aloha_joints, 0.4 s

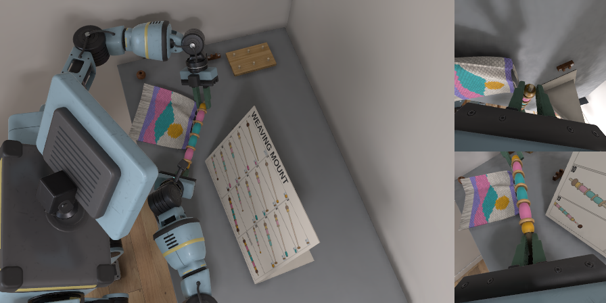R joints 109 6 -85 111 -132 63 43, 424 180 49, 30 64 -71, 91 -42 1, 10. L joints 120 73 -86 85 -54 81 66, 523 399 74, 4 -62 -79, 83 -42 37, 23. Torso joints 306. Base. Camera 407 -418 1440, 11 42 -90, 98 -18 3
[2.095, 1.270, -1.497, 1.478, -0.946, 1.413, 1.156, 0.21, 1.911, 0.105, -1.491, 1.938, -2.298, 1.103, 0.755, 0.09, 0.306, 0.000, 0.000, 0.000]

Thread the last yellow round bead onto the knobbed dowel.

[2.105, 1.269, -1.518, 1.478, -0.940, 1.405, 1.151, 0.00, 1.904, 0.107, -1.495, 1.938, -2.307, 1.097, 0.756, 0.00, 0.309, 0.000, 0.000, 0.000]
